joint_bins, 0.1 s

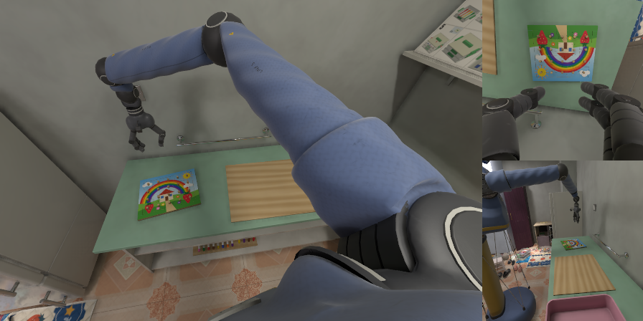R joints 101 10 -116 65 -72 19 73, 948 -23 310, 1 0 -100, 28 96 0, 63, tips 0 -44 177, 15 42 179, -15 42 178. Torso joints 824. Base. Head -31 45. Camera 129 -45 902, 60 -36 -71, -51 -86 0

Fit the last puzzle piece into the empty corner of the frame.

done
